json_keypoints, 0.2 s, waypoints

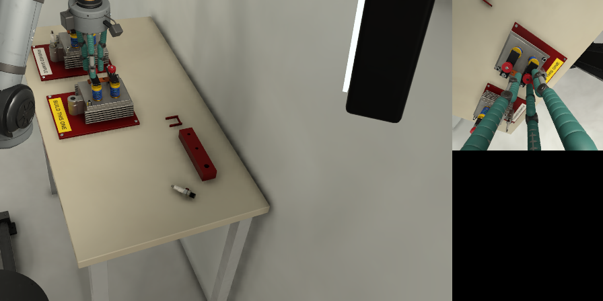R 460 253 1004, 0 0 -100, -28 -96 0, 29. Base. Camera 224 -830 1808, 40 59 -70, 89 -42 15
{"arm": {"points": [459.9, 253.5, 1123.5, 466.9, 276.9, 1003.5, 453.1, 229.9, 1003.6]}, "base": [0.0, 0.0, 0.000]}

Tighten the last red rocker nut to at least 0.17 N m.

{"arm": {"points": [459.8, 253.3, 1123.7, 467.1, 276.2, 1003.6, 453.3, 229.8, 1003.7]}, "base": [-0.2, 0.3, -0.001]}
